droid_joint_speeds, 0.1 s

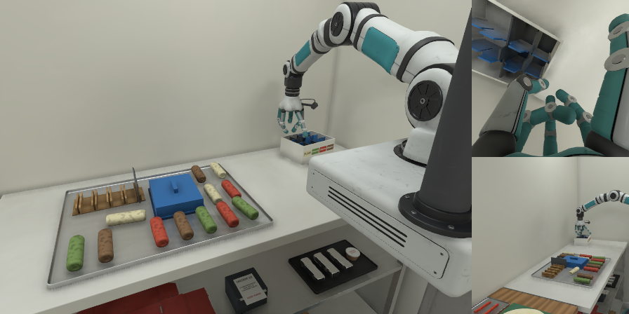R joints 13 63 54 0 62 -83, 759 -160 1003, 2 -1 -100, 34 94 0, 20, tips 0 -18 146, 111 -36 130, 10 15 146, -11 15 147, 20 6 93. Torso joints 809. Base. Camera -226 537 1375, 84 -38 -39, -41 -91 0

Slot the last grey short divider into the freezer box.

[-0.32, -0.09, 0.16, 0.06, 0.10, 1.37, 0.87, 0.000, 0.000, 0.000, 0.000, 0.000, 0.000, 0.000, 0.000, 0.000, 0.000, 0.000, 0.000, 0.000, 0.000, 0.000, 0.000, 0.000, 0.000, 0.00]
